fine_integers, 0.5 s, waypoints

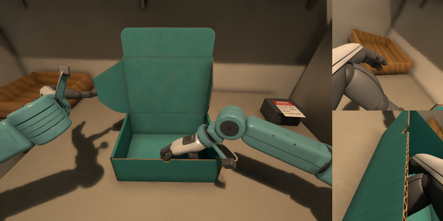R 484 -48 16, 2 2 -100, 20 98 3, 93, tips 15 -7 125, 21 101 125, 3 100 125. L 601 268 221, 90 -24 -37, -26 -97 0, 96, tips 16 9 123, 22 -106 124, 4 -107 125. Base. Head 0 36. Camera 180 0 452, 81 0 -58, 0 -100 0
48409,-4758,1558,3208,31063,390,9274,1491,-721,12453,2069,10069,12541,269,10038,12515,60122,26815,22141,24589,-3243,16707,9600,1556,856,12345,2154,-10605,12406,389,-10655,12516,0,0,0,-11,6216

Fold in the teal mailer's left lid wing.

48239,-4910,-73,3254,31274,-13,9217,1721,-282,12590,2075,10068,12541,269,10950,12513,59754,24485,22006,23541,-5207,16005,9597,1549,1791,12013,2145,-10533,12394,395,-10657,12512,1,2,2,-9,6237
